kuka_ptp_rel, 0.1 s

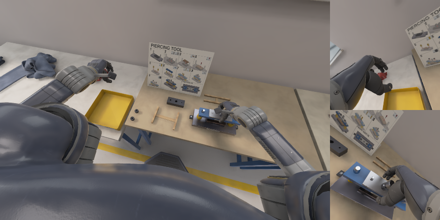R joints 78 54 -106 116 26 -66 46, 439 -228 122, 0 0 -100, 100 1 0, 62, tips 15 8 125, 24 85 126, 6 85 126, -10 41 59, -21 40 53. L joints 103 76 -95 126 33 -54 55, 437 397 273, 33 11 -94, -89 -30 -34, 43, tips 15 -18 124, 24 -75 126, 6 -75 126, -10 -40 66, -21 -39 59. Torso joints 711. Base. Head 14 62. Camera 95 16 693, 45 11 -88, 24 -97 0

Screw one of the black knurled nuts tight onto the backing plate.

R: GRIP(65.0)
L: GRIP(42.9)
